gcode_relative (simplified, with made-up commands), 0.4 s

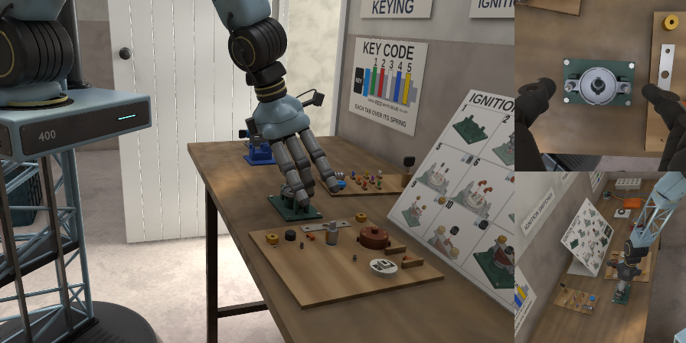R 566 223 77, 22 24 -94, 71 -70 -1, 109, tips 0 -68 176, 30 124 157, 0 64 178, -30 122 160. Camera 887 -555 376, -44 83 -33, 88 48 3

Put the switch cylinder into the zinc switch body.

G91 G1 X7.9 Y-7.4 Z26.3 A-1.1 B2.1 C-6.4 S91.9
M100 (thumb) 0.0 9.2 0.1
M100 (middle) 0.0 -10.0 0.1
M100 (ring) 0.0 -1.0 0.1
